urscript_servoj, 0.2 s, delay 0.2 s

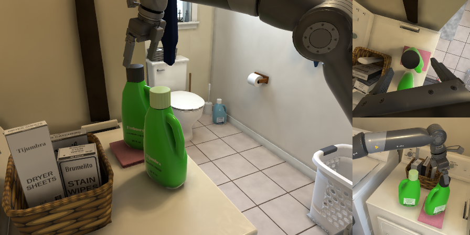R joints -49 31 -24 54 13 77 -1, 625 424 1221, 30 18 -94, 52 -85 0, 100. Camera -123 669 1410, 81 -40 -44, -44 -90 0
servoj([-0.8596, 0.5436, -0.4105, 0.9346, 0.2182, 1.3386, -0.0170])
rq_move(24)

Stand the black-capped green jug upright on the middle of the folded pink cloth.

servoj([-0.8600, 0.5034, -0.4095, 0.8975, 0.2036, 1.4155, -0.0092])
